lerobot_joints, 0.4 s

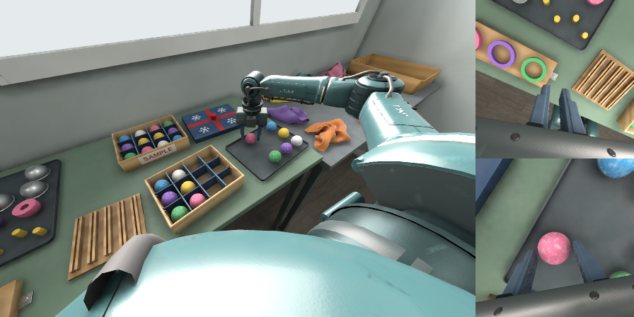R joints 83 54 -91 87 -94 85 -113, 504 -328 38, -2 -1 -100, -56 -83 2, 52. L joints 127 78 -107 112 -76 105 -126, 370 379 224, 0 0 -100, 33 -94 0, 15. Torso joints 409. Base. Head -29 48. Camera 98 -39 456, 58 -33 -74, -49 -87 0
{"right_j1.pos": 83.4, "right_j2.pos": 54.3, "right_j3.pos": -91.0, "right_j4.pos": 86.9, "right_j5.pos": -93.7, "right_j6.pos": 84.6, "right_j7.pos": -113.2, "right_grip.pos": 47, "left_j1.pos": 126.9, "left_j2.pos": 77.6, "left_j3.pos": -107.2, "left_j4.pos": 111.6, "left_j5.pos": -75.6, "left_j6.pos": 104.8, "left_j7.pos": -126.0, "left_grip.pos": 13, "t1.pos": 409.4, "forward.pos": 0.0, "left.pos": 0.0, "turn_left.pos": 0.0, "pan.pos": -29.5, "tilt.pos": 47.9}

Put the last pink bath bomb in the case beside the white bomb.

{"right_j1.pos": 82.8, "right_j2.pos": 54.3, "right_j3.pos": -91.1, "right_j4.pos": 86.8, "right_j5.pos": -93.9, "right_j6.pos": 84.0, "right_j7.pos": -113.3, "right_grip.pos": 47, "left_j1.pos": 126.9, "left_j2.pos": 77.6, "left_j3.pos": -107.2, "left_j4.pos": 111.6, "left_j5.pos": -75.6, "left_j6.pos": 104.8, "left_j7.pos": -126.0, "left_grip.pos": 13, "t1.pos": 409.4, "forward.pos": 0.0, "left.pos": -0.2, "turn_left.pos": 0.0, "pan.pos": -29.4, "tilt.pos": 47.9}
